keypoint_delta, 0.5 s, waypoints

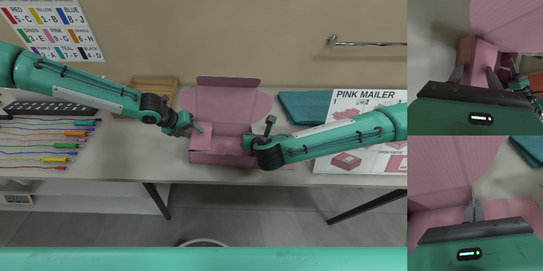R 197 454 423, 8 53 84, 100 0 -9, 2. L -36 427 412, 58 77 27, 81 -58 -9, 53. Base. Head 0 47. Camera 510, 0 73 68, 100 0 0

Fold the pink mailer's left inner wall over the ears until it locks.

R501509502504503497495503498 L512501500480522506479504506 B500500500
